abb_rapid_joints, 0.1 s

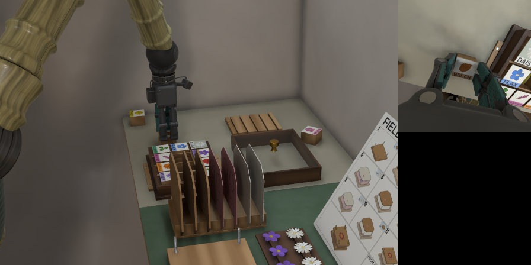R joints 134 -8 17 101 -11 -34 61, 728 -10 46, -1 0 -100, -56 -83 0, 51. Torso joints 633. Base. Camera -394 -1237 832, 64 63 -43, 69 -73 -4
MoveAbsJ [133.6,-8.2,16.5,100.7,-11.5,-33.7,60.8], vmax, fine, tool0;
g_MoveTo 50.7;
Set_torso [633.4];
Set_base [0.0,0.0,0.0];

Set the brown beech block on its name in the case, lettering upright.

g_MoveTo 37.7;
